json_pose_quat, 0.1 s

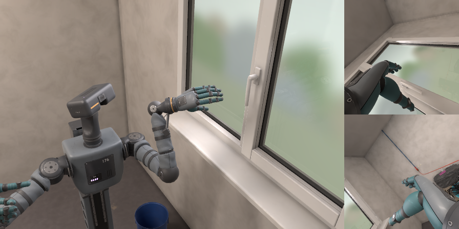R 420 -302 1403, 37 93 2, 88 -36 30, 96, tips 15 -12 123, 21 106 124, 4 106 125, -13 107 122, -28 104 102. L 320 406 1437, 20 96 -18, -67 0 -74, 96, tips 15 12 123, 21 -106 124, 4 -106 125, -13 -107 122, -28 -104 102. Camera 1146 -259 2011, -74 44 -51, 50 86 1
{"right": {"position": [0.420, -0.302, 1.403], "rotation": [0.306, -0.515, -0.475, -0.645], "gripper": 0.096, "thumb": [0.015, -0.012, 0.123], "index": [0.021, 0.106, 0.124], "middle": [0.004, 0.106, 0.125], "ring": [-0.013, 0.107, 0.122], "little": [-0.028, 0.104, 0.102]}, "left": {"position": [0.320, 0.406, 1.437], "rotation": [0.618, -0.688, 0.344, 0.162], "gripper": 0.096, "thumb": [0.015, 0.012, 0.123], "index": [0.021, -0.106, 0.124], "middle": [0.004, -0.106, 0.125], "ring": [-0.013, -0.107, 0.122], "little": [-0.028, -0.104, 0.102]}}

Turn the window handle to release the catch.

{"right": {"position": [0.420, -0.301, 1.403], "rotation": [0.305, -0.515, -0.475, -0.645]}, "left": {"position": [0.327, 0.427, 1.430], "rotation": [0.604, -0.685, 0.361, 0.191], "gripper": 0.090, "thumb": [0.015, 0.003, 0.124], "index": [0.021, -0.097, 0.125], "middle": [0.004, -0.097, 0.125], "ring": [-0.013, -0.097, 0.122], "little": [-0.028, -0.098, 0.106]}}
